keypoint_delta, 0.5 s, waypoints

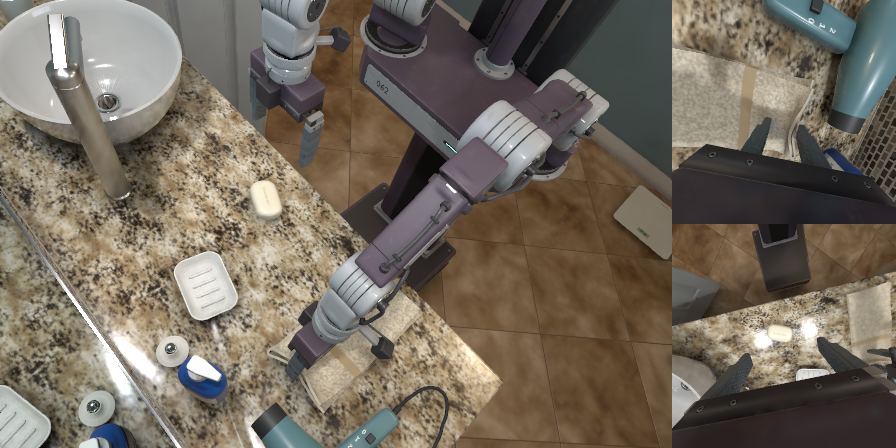R 6 613 503, 0 100 0, 68 0 -73, 110. L 73 811 178, -19 97 -18, -70 -26 -67, 44. Camera 847, 14 87 48, 99 -16 0

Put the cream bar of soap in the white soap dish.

R500500500 L510448529503500496494500504
